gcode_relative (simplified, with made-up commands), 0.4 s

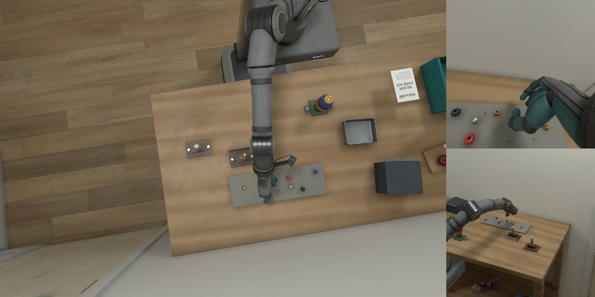R 643 -168 77, 22 40 -89, 86 -50 -1, 11, tips 14 23 91, 14 57 91, 5 36 63. Base. Camera 579 -324 1011, -11 2 -99, 16 99 0

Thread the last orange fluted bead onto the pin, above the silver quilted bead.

G91 G1 X8.7 Y14.5 Z-28.0 A-0.2 B-0.2 C1.5 S11.7
